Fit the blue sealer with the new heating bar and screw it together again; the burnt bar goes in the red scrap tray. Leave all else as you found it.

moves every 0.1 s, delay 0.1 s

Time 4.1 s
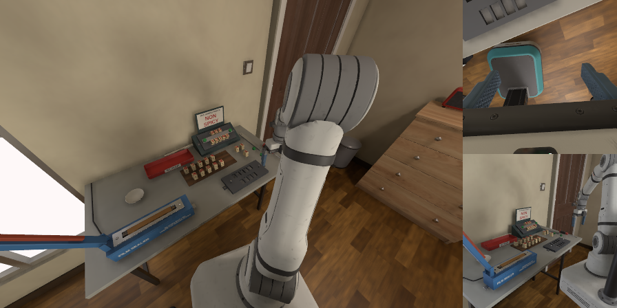C542 R551632382500600499595500532110e531523307

hold
B500500496
B500500486
B500500470
R501500500 B500500452
B500500435
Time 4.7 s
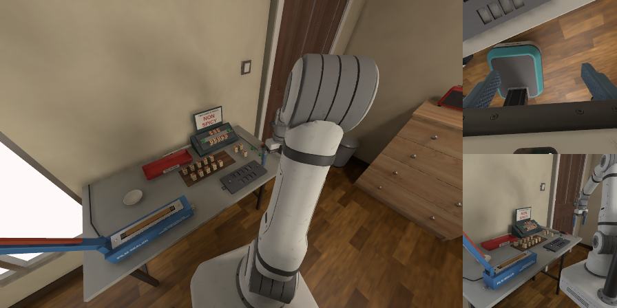C542 R551632382500600499595500532110e532523307

R501500500 B500499421
R501500499 B500499409
B500498400
R501500500 B500497394
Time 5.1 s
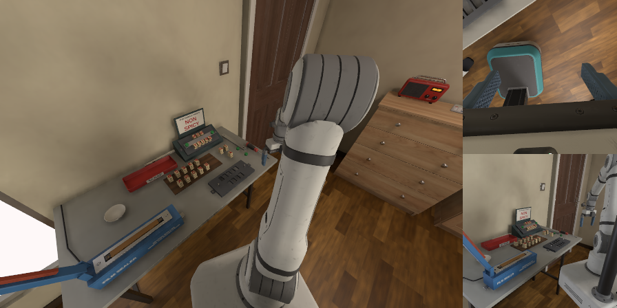C542 R552632382500600499595500532110e533523307

R501500500500501500500 B501496393
B501495396
B501494404
B500494417
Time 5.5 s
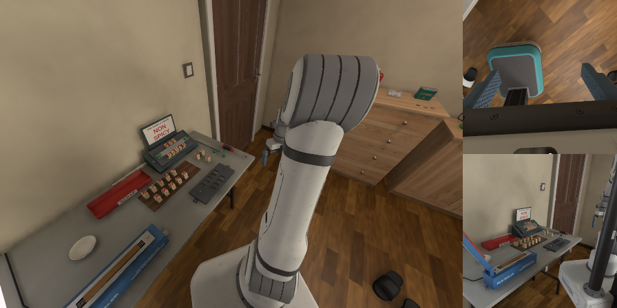C542 R552632382500600499595500531110e533523307

B500493433
R499500500 B501491449
R499500501500499500500 B501491466
B502491485
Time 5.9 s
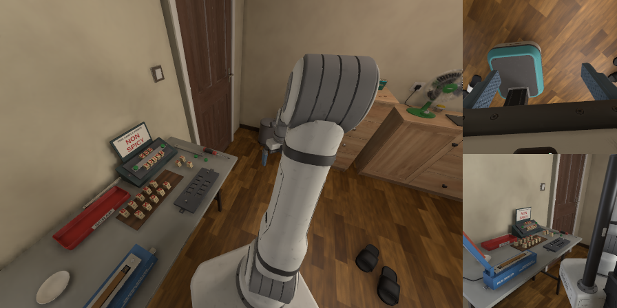C542 R552632382500600499595500531110e532523307

R498500500 B504490503
B506490520
B509491539
R499499500 B512491560
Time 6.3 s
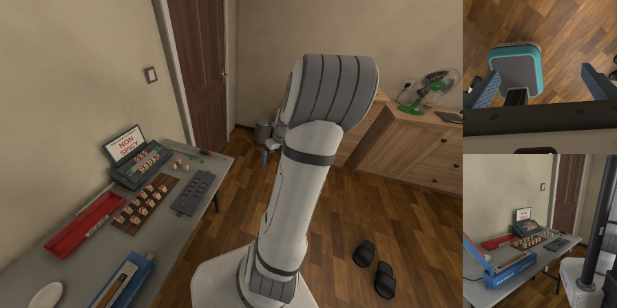C542 R551632382500600499595500532110e531523308

B514492578
B516493595
R499500500 B518494609
B521496620
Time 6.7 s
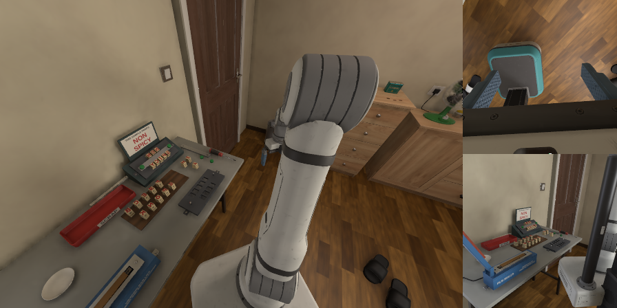C542 R551632382500600499595500532110e530523308

R498500500500499500500 B522497629
R499500500 B523499636
B524501638
B525503636
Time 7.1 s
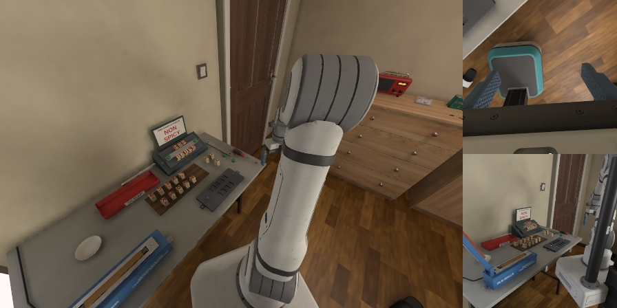C542 R550632383500600499595501533110e528523309

B522502631
B523506620
B523509601
B517505586
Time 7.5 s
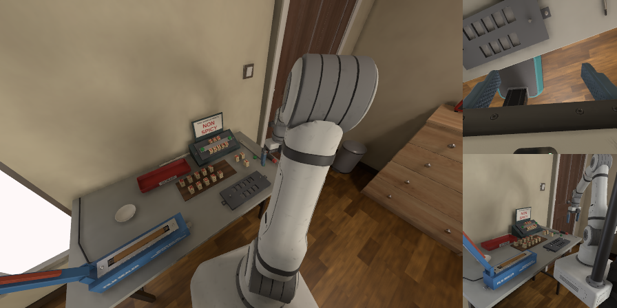C542 R551632382500600499595500533110e531523308

R507500497 B515508573
R501500499500501500500 B513512550
B508511537
B505511525
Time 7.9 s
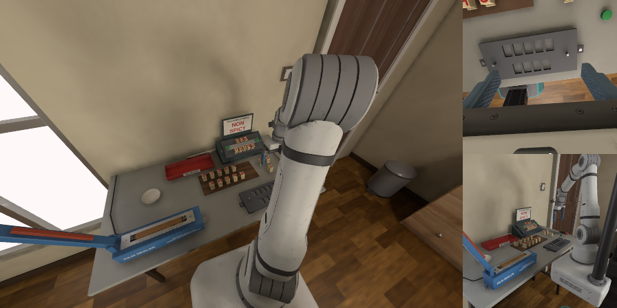C542 R551632382501600499595500532110e532523307

R502499499 B502513510
R499500501
hold
hold
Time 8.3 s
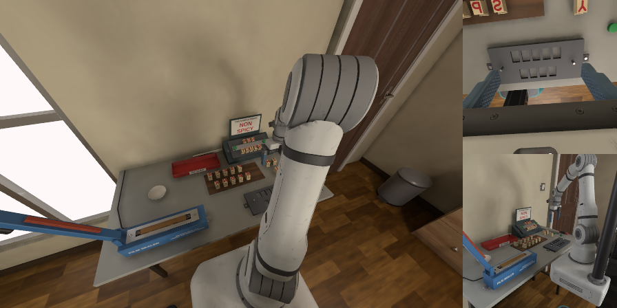C542 R551632382500600499595500532110e531523307

hold
hold
hold
hold
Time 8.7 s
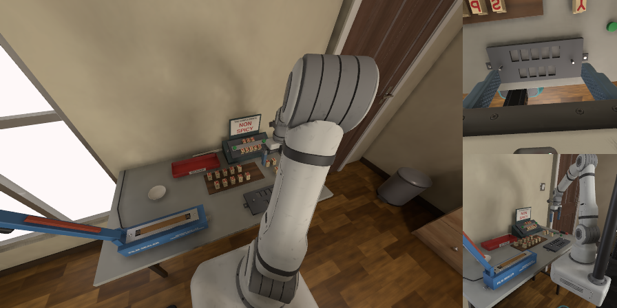C542 R551632382500600499595500532110e531523307

R511503507497500499460 B500500500
R525506514494500498460
R538510523490500496460
R546512527488499495500
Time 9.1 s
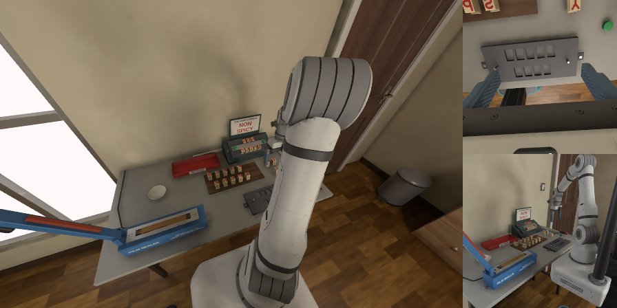C542 R558634386502600493595501532110e536527317

R551514529487499495500
R553514530487500495500
R553513530487500495460
R552512530487499495460
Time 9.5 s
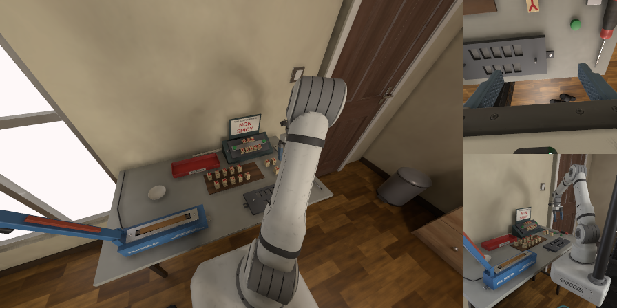C542 R580639398508596473595501532092e547543339

R553513531487499494460
R552515530488499494465
R545523526489499495500
R536531521491500496500
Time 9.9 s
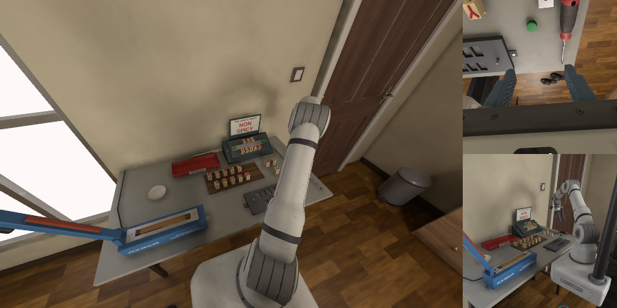C542 R602645411515588456594500533056e559570357

R522532513495500497500
R509527505
R501514501
R499505500
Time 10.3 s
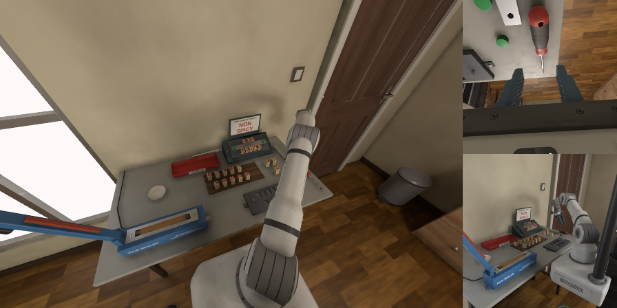C542 R610657415518585450594500533044e563584363

R499500500500500500500
R500499500
hold
hold
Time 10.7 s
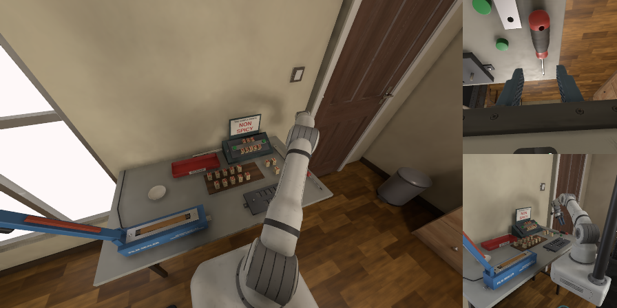C542 R610658416518585450594500533044e563585363

R501513498
R503526497
R504535498500501500500
R503534499
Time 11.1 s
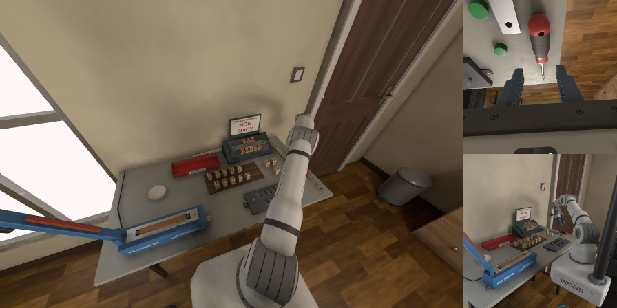C542 R611665415518585450594500533044e564589364

R502529499
R501522499500500500500
R500519500
R500516500
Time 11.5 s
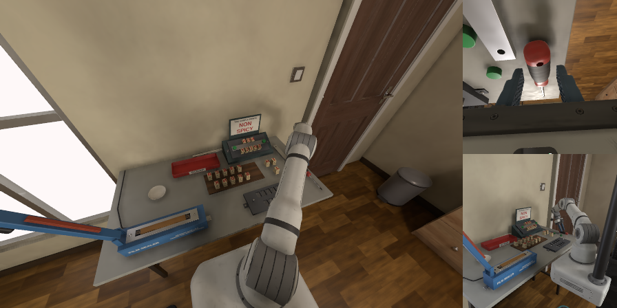C542 R612677414517585450595500532044e565595365

R500510500
R500503500
hold
R500501500500500500460
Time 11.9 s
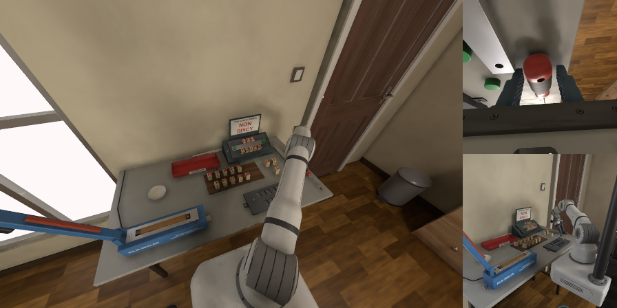C542 R612680415517585450595500532044e565597366

R500501500500500500460
R500501500500500500460
hold
R500500500500500500465
hold
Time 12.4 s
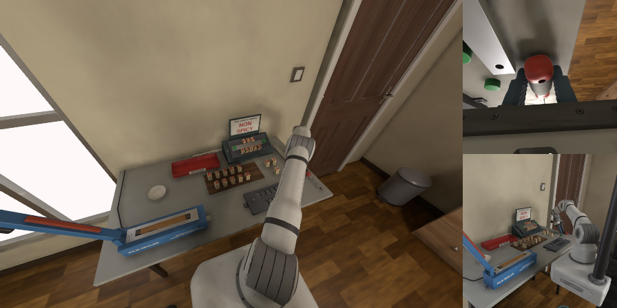C542 R612681414517585450595500532032e565597365

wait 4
R500486500
R499470500
R495452499501500500500
R488444497501500500500
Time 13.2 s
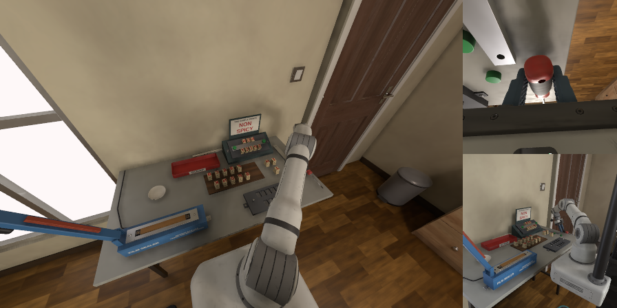C542 R611672414517585450595500532032e564589364

R474444495502500501500
R461453492504500502500
R450464490505500502500
R443474488506500502500
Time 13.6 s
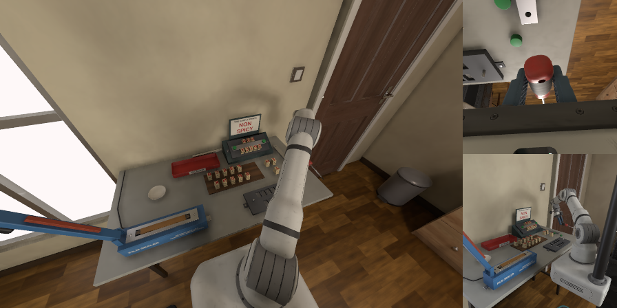C542 R599651412516588455595500533032e555565356

R440480488506500503500
R439481488506501503500
R439482488506501503500
R439483488507500503500
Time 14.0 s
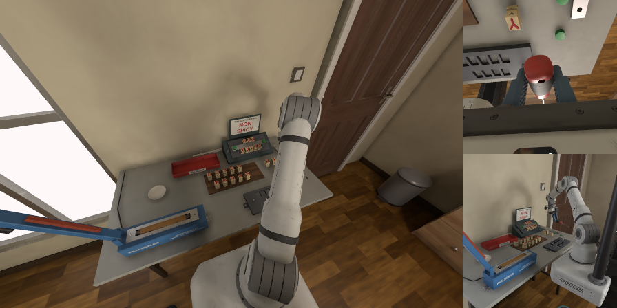C542 R573642407513592463595499532032e541548346

R439483488507500503500
R438484488506500503500
R438486488506500503500
R438487488506500503500
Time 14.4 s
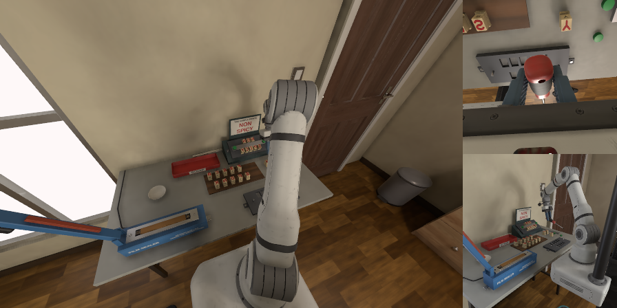C542 R547635402510596473595500533032e529536334

R437489488505500503500
R437490488505500502500
R437492488505500502500
R437494488505500502500
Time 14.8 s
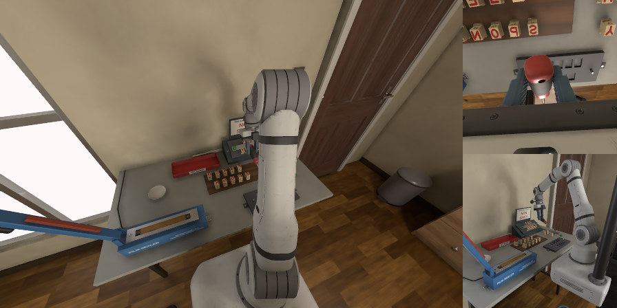C542 R520631397507598481594499533032e520530324

R436496488504500502500
R436497488504500502500
R436499487504500503500
R437501487503500503500
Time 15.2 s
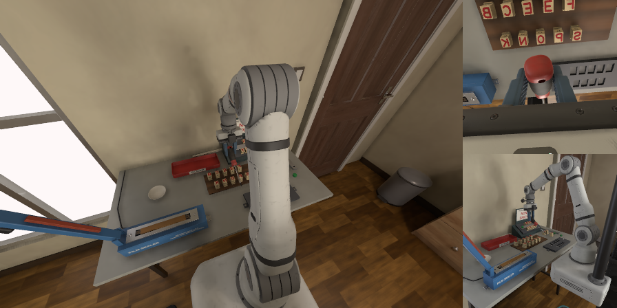C542 R493629392505599488594499533032e511528319

R437503488503500502500
R436504488503500501500
R436505487503500501500
R436505487503500502500
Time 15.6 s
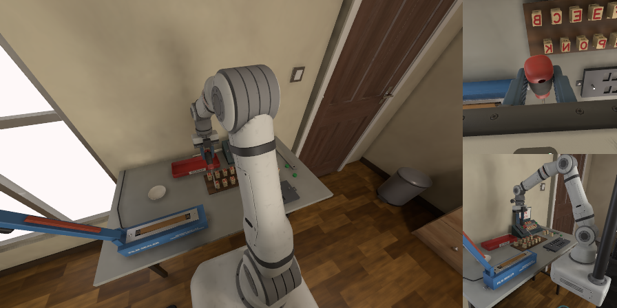C542 R466631386503600493595499533032e501529317

R436506487503500502500
R436506488503500502500
R438509488502499502500
R443515489502499502500
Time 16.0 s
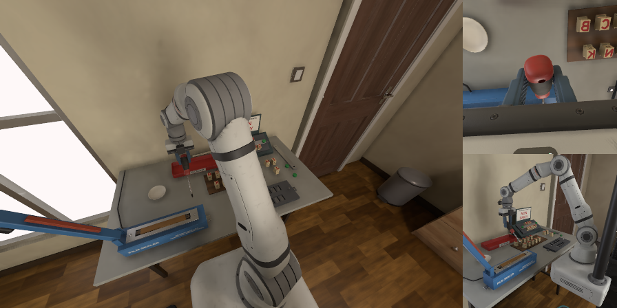C542 R439633381501600497595500533032e489533318

R458529491502500501500
R477539490
R496530481
R508511470
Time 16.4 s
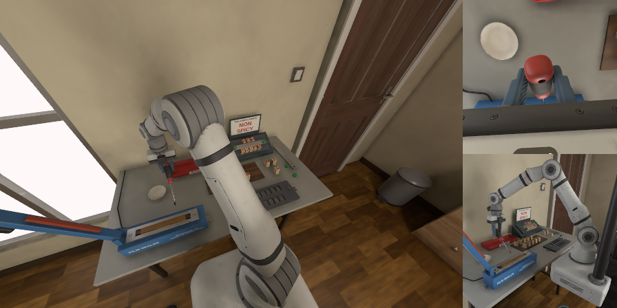C542 R424646376501600499594500533032e481538319

R513490465
R513478466
R514475465
R513475465
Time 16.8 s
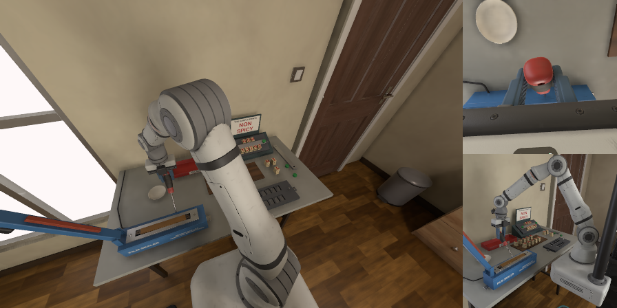C542 R429641362500600501594500533032e488530308

R513480465
R513485464
R511489468497500499500
R509492474
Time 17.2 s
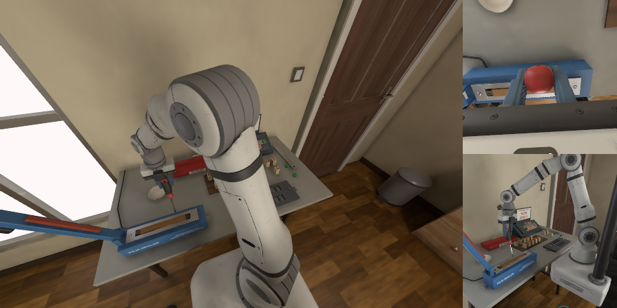C542 R434634347500600501594500533032e496524297

R505496485
hold
hold
R500500499
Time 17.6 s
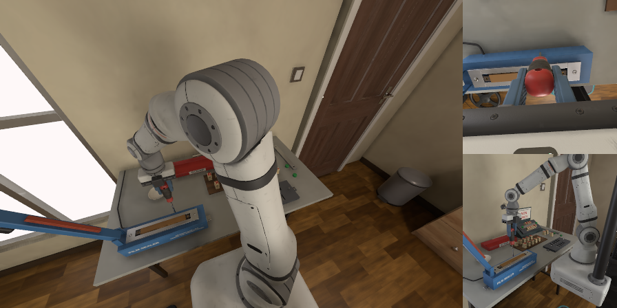C542 R436632342500600501594500533031e498523295

R501500497
R504499489
R507496481
R505485486
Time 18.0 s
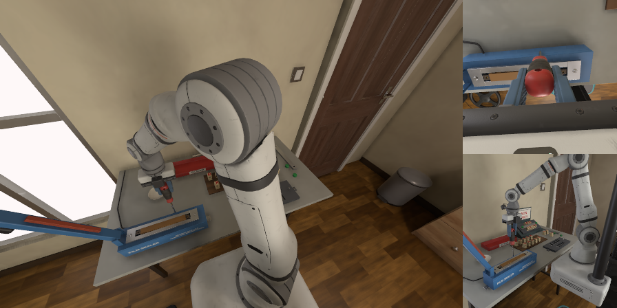C542 R437632339500600501594500533032e501522292

R503472497
R510462503
R522458502
R538467496
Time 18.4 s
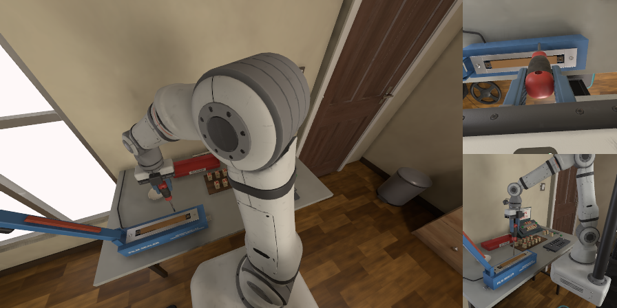C542 R441619337500600498594500533031e510519287

R549480492
R543490492
R530494494
R515498497
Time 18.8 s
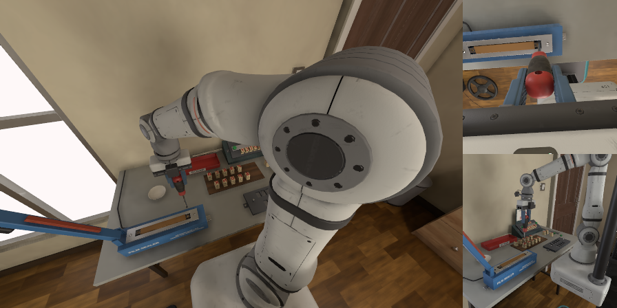C542 R458611335500600499594501533031e523518277

hold
hold
hold
R502504497501522500500
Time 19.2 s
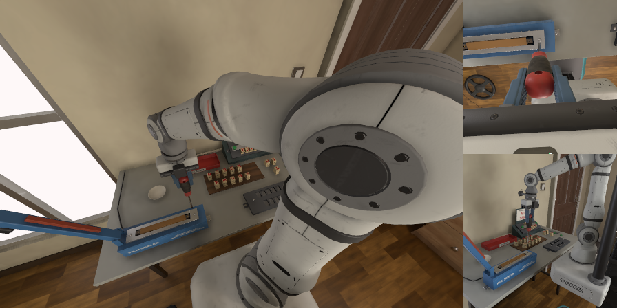C542 R460611334500600499594500533031e524518276

R504508493501545500500
R503510494501555501500
R501510497500555501500
R499511500499555501500
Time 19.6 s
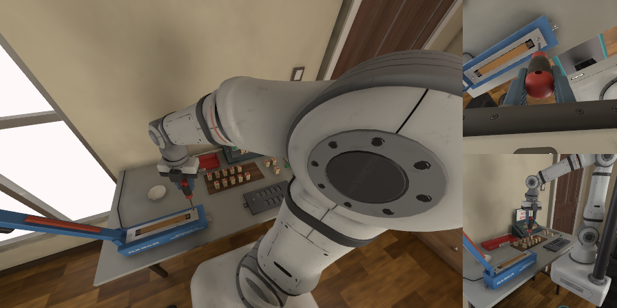C542 R461614332500600500596500471031e525518276

R499511500499556500500
R499510500500556500500
R499509499500552500500
R499506499500532501500
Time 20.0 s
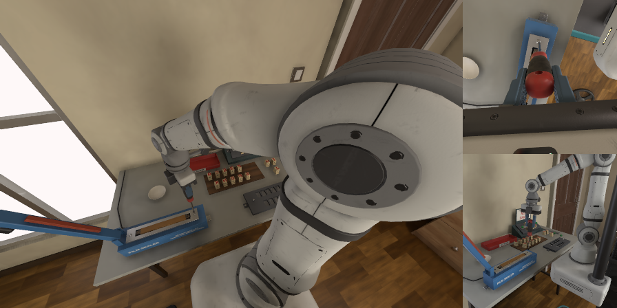C542 R461619332500600500545500411031e523518277

R499502500500512501500
R500499500500502500500
hold
R500500500
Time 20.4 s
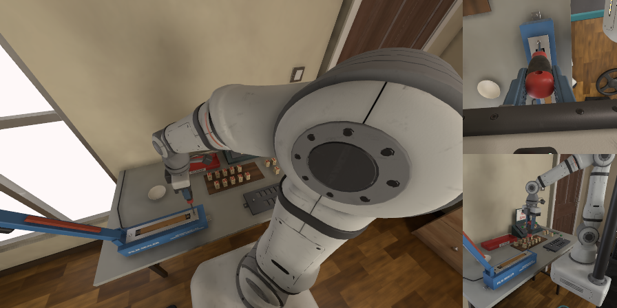C542 R461620332500600500527501404031e523518277

R500504500
R501508501500496500500
R501506501500475500500
R502502500500453499500
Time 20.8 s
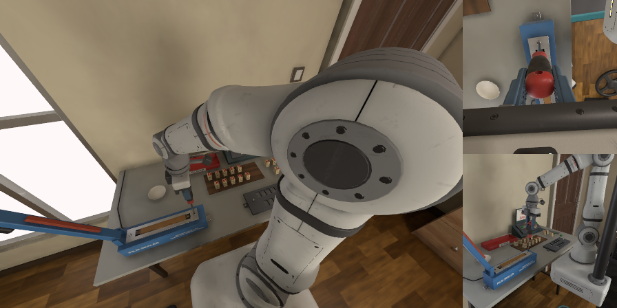C542 R461622332499600501533501406031e522518278

R502501500500442499500
R502501500500439499500
R502501500500438499500
R502501500501438499500
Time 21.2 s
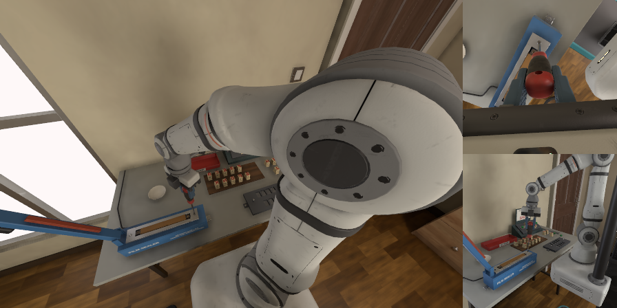C542 R461622332499600500592501462031e522518278

R502501501501439499500
R502501501500439498500
R501501501500439498500
R501501501501439498500
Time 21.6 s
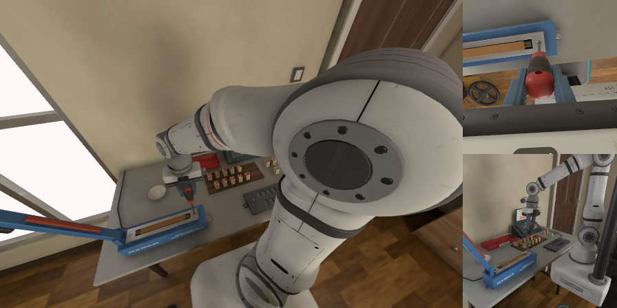C542 R462622333499600500588501548031e522518278

R501501501501438498500
R501501501501438498500
R500501501501439498500
R500501501501439498500
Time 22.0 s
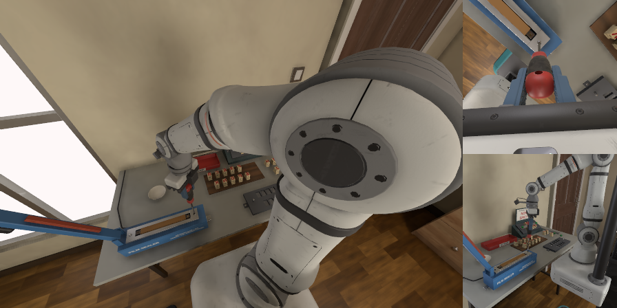C542 R461622333499600500516500599031e522518278

R500501501501439498500
R500501501501439498500
R500501500501439499500
R500501500502438499500
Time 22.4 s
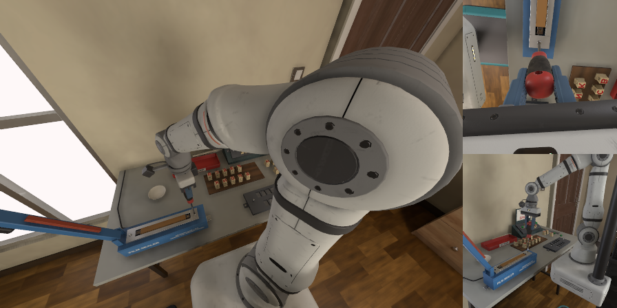C542 R461622334499600500433500575031e521518279

R500501500502438499500
R499501500502439499500
R499501499501439499500
R500501499501443499500
